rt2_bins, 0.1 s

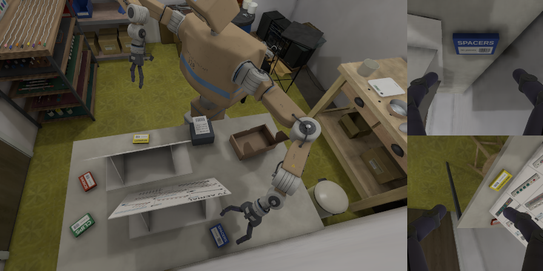R 371 -177 221, 41 26 -88, 4 95 31, 77, tips 0 -47 146, 0 46 147. L 454 630 94, 65 -13 -75, 19 98 0, 101, tips 0 59 146, 0 -59 146. Base. Camera 641 602 973, -37 -36 -85, -76 65 6

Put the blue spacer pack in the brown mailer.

0 128 128 128 128 128 128 100 128 128 128 128 128 128 129 128 128 128 128 128 50 128 128 128 128 128 128 128 128 128
